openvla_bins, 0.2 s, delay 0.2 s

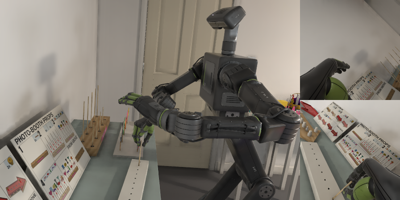R -39 192 1153, -22 98 3, -81 -16 -57, 7, tips 14 32 124, 16 57 126, 4 50 122, -10 40 66, -22 38 59. L -52 55 849, -62 42 66, 39 90 -21, 96, tips 15 12 123, 21 -106 124, 4 -106 125, -13 -107 122, -28 -104 102. Base. Camera 1371, 8 -97 -24

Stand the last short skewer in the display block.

128 128 128 128 128 128 0 128 130 128 128 128 128 128 128 128 128 128 128 128 128 128 128 128 128 128 128 128 255 128 128 128 128 128 128 128 128 128 128 128 128 128 128 128 128 128 128
